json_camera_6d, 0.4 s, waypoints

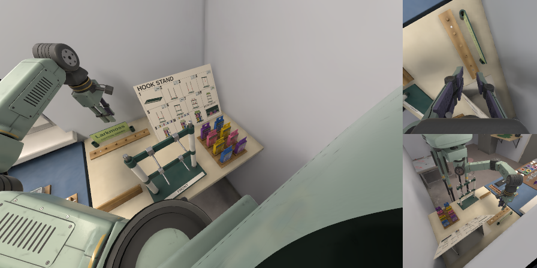R -399 -81 582, 1 55 84, -13 -83 54, 28. Base. Camera 591, 0 -63 -77
{"arm": {"position": [-0.399, -0.081, 0.582], "rotation": [-0.991, 0.121, -0.062, -0.135, -0.829, 0.543], "gripper": 0.028}, "base": [0.000, 0.000, 0.000]}

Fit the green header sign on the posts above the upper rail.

{"arm": {"position": [-0.484, -0.044, 0.654], "rotation": [-0.809, 0.556, -0.190, -0.564, -0.642, 0.519], "gripper": 0.028}, "base": [0.000, 0.000, 0.000]}
